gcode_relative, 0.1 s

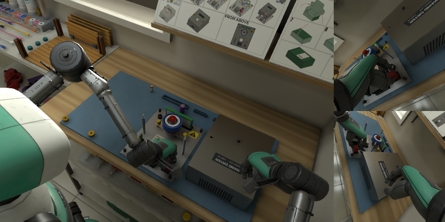R 577 -271 169, 0 0 -100, 49 87 0, 11, tips 15 34 125, 24 60 126, 6 60 125, -10 40 66, -21 39 59. L 467 -38 54, 2 0 -100, -95 -31 -2, 15, tips 15 -33 124, 23 -62 125, 6 -62 125, -10 -43 56, -22 -42 51. Base. Camera 174 -356 811, 44 50 -75, 78 -63 4

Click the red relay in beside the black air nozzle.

T1 G91 G1 X0.0 Y0.0 Z0.0 A0.0 B0.0 C0.0 S11.2
T2 G91 G1 X-0.9 Y-0.4 Z2.2 A0.0 B0.0 C0.0 S0.5
